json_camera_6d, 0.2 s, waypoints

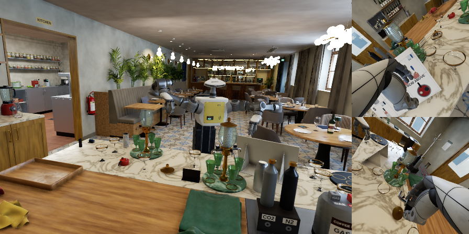R -51 -41 1591, -4 98 21, 62 18 -76, 26, tips 15 27 134, 26 69 136, 7 71 135, -11 47 60. L 609 126 1679, -3 98 21, 57 -15 81, 51, tips 13 -17 134, 25 -85 135, 7 -85 135, -11 -43 71. Base. Camera 702, 3 -98 -21
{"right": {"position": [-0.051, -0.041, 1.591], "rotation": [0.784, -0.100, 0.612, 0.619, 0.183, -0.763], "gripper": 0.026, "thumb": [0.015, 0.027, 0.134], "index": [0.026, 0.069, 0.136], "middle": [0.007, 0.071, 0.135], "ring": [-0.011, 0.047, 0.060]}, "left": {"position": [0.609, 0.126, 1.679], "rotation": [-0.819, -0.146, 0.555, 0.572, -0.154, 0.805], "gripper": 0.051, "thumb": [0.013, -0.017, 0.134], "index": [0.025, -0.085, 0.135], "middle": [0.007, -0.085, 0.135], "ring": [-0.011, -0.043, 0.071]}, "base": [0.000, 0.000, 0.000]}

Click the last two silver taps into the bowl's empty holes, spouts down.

{"right": {"position": [-0.051, -0.041, 1.591], "rotation": [0.784, -0.099, 0.613, 0.620, 0.183, -0.763], "gripper": 0.011, "thumb": [0.015, 0.054, 0.126], "index": [0.024, 0.054, 0.131], "middle": [0.006, 0.059, 0.130], "ring": [-0.011, 0.047, 0.060]}, "left": {"position": [0.634, 0.138, 1.675], "rotation": [-0.830, -0.143, 0.540, 0.557, -0.158, 0.815], "gripper": 0.051, "thumb": [0.013, -0.017, 0.134], "index": [0.025, -0.085, 0.135], "middle": [0.007, -0.085, 0.135], "ring": [-0.011, -0.043, 0.071]}, "base": [0.000, 0.000, 0.000]}
